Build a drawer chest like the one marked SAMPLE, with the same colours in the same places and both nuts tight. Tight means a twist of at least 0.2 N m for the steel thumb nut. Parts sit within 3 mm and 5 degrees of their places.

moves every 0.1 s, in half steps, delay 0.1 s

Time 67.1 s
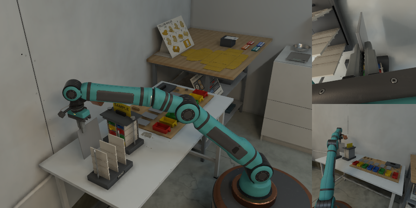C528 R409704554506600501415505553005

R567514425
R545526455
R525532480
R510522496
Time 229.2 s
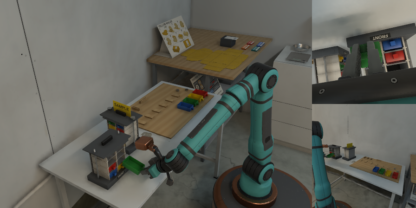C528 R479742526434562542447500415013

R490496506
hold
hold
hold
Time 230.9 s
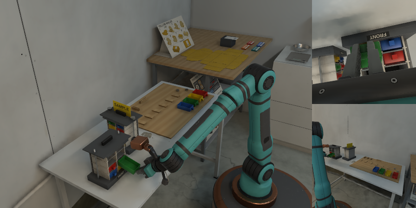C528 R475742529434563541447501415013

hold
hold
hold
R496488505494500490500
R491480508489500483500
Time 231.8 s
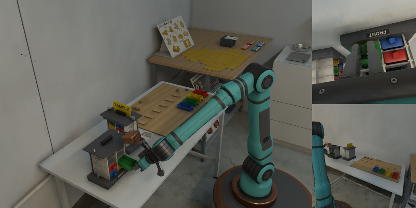C528 R470738532444575535447500415013

R437494543
R439494542
R447496535
R460496527
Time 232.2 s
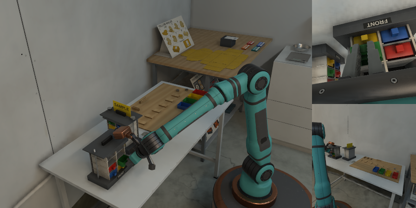C528 R459737539445577534447500415013

R474496519
R484496512
hold
R498498504500500500517
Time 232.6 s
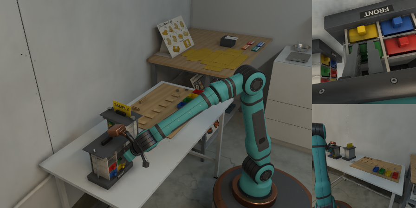C528 R454737542445576534447500415013

hold
hold
hold
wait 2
R516494495
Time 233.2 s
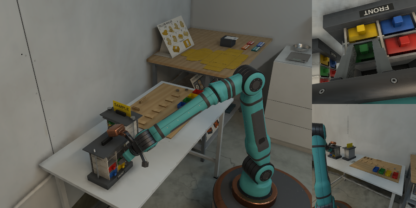C528 R454737542445577534447500415030

R530492491
R553488502
R571486524
R587486557
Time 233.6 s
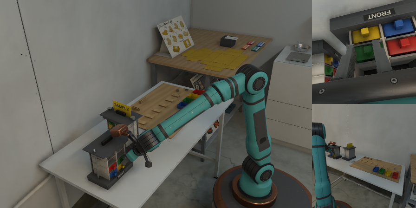C528 R461736542445576534447500415030

R594488583500500500503
R595490601
R593492612
R589494614
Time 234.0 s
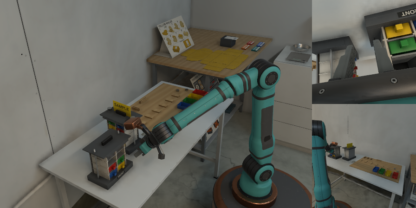C528 R477734558445576534448500415033

R587494618
R584494617
R583494620500502500500
R581496620
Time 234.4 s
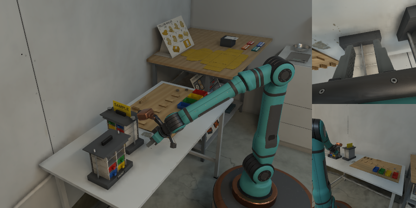C528 R491734578445576533448500415033

R582496621
R579496620
R579496620
R578496621
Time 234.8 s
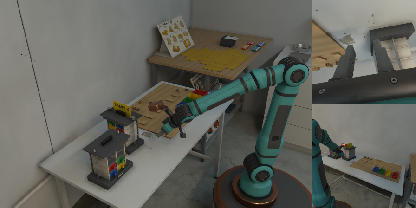C528 R505734598445577533447499415033

R579496623
R579496623
R580498622
R581500619
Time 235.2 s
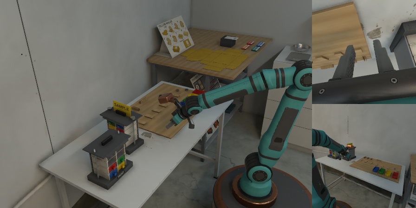C528 R518734619445577533447499415033

R583502618502502499500
R581504619
R580506622
R579506623
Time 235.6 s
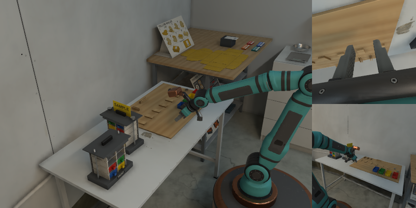C528 R532735640445577533447499415033

R577504624
R577502624
R576504625
R576504625502502499500
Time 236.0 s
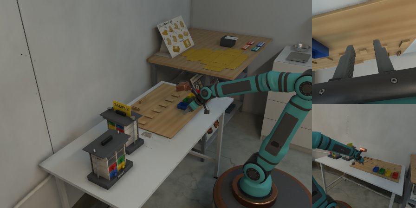C528 R545736661445577533447499415033

R577504627
R576504625
R576506625
R575504626
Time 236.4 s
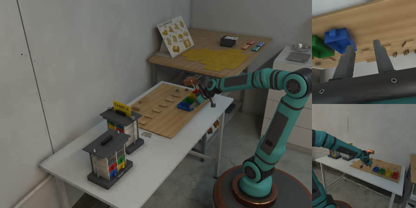C528 R557737682445577534447499415033

R575506626
R575506626
R575508626
R575508626
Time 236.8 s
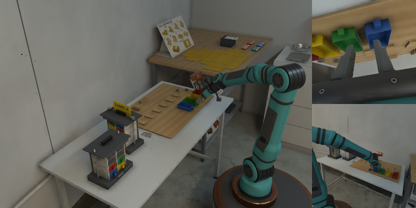C528 R570738703445576534447499415033

R570512622500502500500
R559514605
R546518584
R526524555
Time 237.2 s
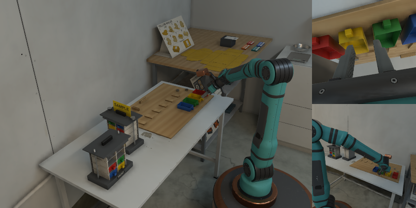C528 R581741722445576534446499416033

R509528530
R499522510
hold
hold
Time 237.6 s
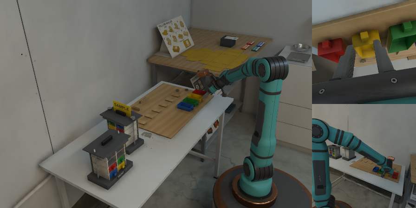C528 R582745726446577534446499416033

hold
hold
hold
R501496497
R500496496
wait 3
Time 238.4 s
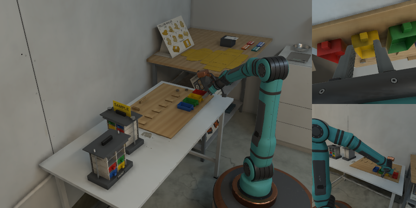C528 R581745726446577534446499416033

R497512499
R492526503502500499500
R488536503
R488536503
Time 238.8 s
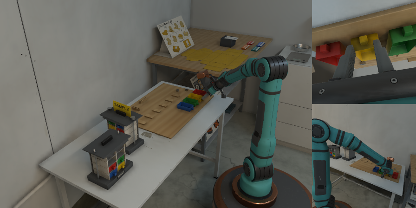C528 R580749726446577535446500416033

R492524503
hold
hold
hold
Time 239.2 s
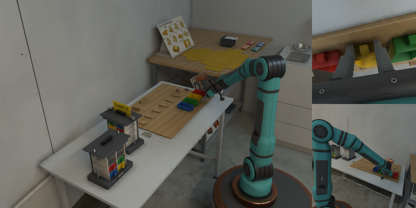C528 R579752727446577535446500416033

R501496497500500500467
hold
hold
hold
hold
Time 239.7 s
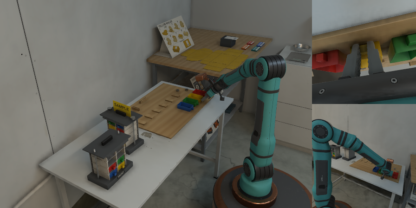C528 R579752726446577535446500416013

hold
R502482496
R500462493
R493430478
R481408460
R467406431
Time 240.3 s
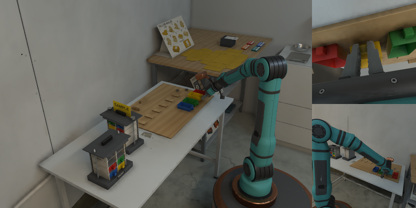C528 R578745725446577535446500416013

R456420407501500502500
R447444389
R443466379
R441482376
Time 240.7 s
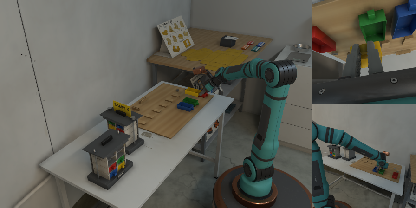C528 R570732709446577535446501416013

R441494373
R440500372
R439504370
R438508371
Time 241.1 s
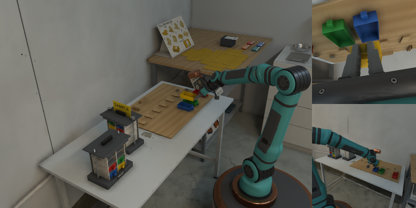C528 R560732688446576536445501416013

R439510373
R438510373
R440506372
R438502373
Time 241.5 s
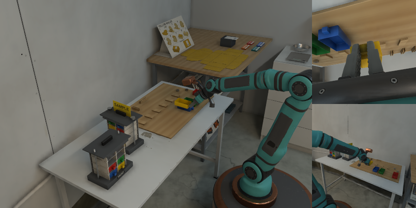C528 R549734666446576536445501416013

R439498370
R438494373499498503500
R440490375501498504500
R442490378501498504500
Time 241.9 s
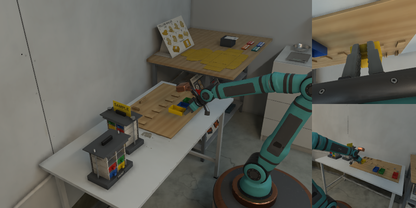C528 R539733644446576536446501416013

R444490377501498504500
R444492377501498504500
R443492375502498506500
R441494376502498506500
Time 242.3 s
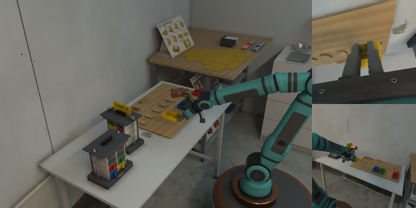C528 R529732624444574537446501416013

R442494373502498506500
R441496371
R440498370500500504500
R439498371502500506500
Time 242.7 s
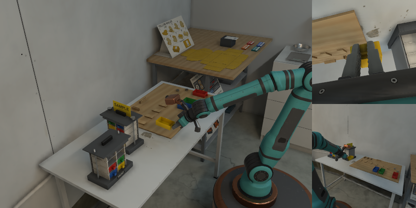C528 R519731602442572538446501416013

R438500371
R440498370503498505500
R441500372502498503500
R441500371503498505500
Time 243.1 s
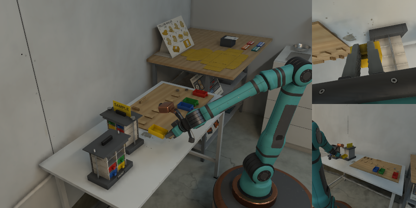C528 R509731580440569539446501416013

R440502372
R437500372502500506500
R437502372502500506500
R437502372
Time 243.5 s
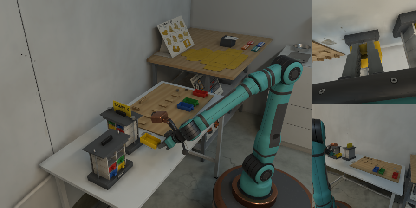C528 R498731558437567540446500416013

R438502373503498505500
R438500373
R438500376503498505500
R435500378502498506500
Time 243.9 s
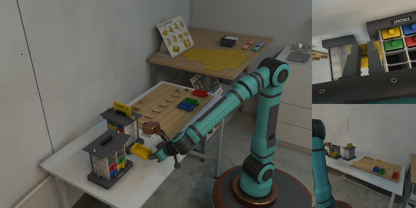C528 R487732536436565541447501415013

R432502382502500506500
R435500397502500506500
R440500420
R449498454
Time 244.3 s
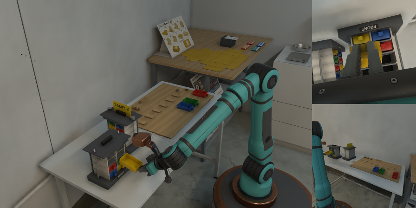C528 R476733516434562542447500415013

R458498486
R473496505
R486496509
hold
